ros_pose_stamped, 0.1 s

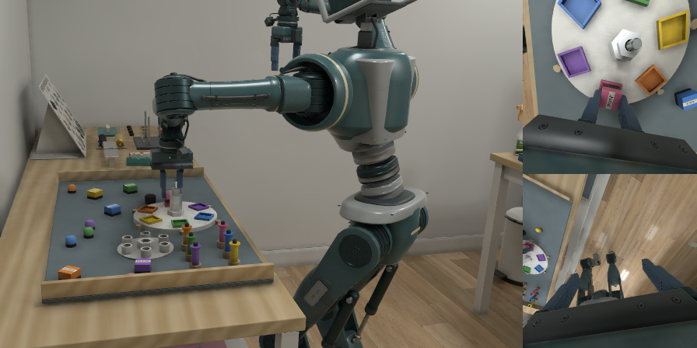R 378 -174 389, 0 0 -100, 0 -100 0, 110. L 444 275 59, 0 1 -100, 62 78 1, 31. Base. Camera -640 1410 557, 55 -79 -27, -82 -58 4
right_pose: {position: {x: 0.3783, y: -0.1737, z: 0.3890}, orientation: {x: -1.000, y: 0.000, z: 0.000, w: 0.000}}
right_gripper: {position: 0.1100}
left_pose: {position: {x: 0.4436, y: 0.2748, z: 0.0587}, orientation: {x: -0.328, y: -0.944, z: -0.004, w: 0.001}}
left_gripper: {position: 0.0308}
base: {forward: 0.0000, left: 0.0000, turn_left: 0.000}

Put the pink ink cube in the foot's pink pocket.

left_pose: {position: {x: 0.4436, y: 0.2746, z: 0.0583}, orientation: {x: -0.329, y: -0.944, z: -0.004, w: 0.000}}
left_gripper: {position: 0.0224}
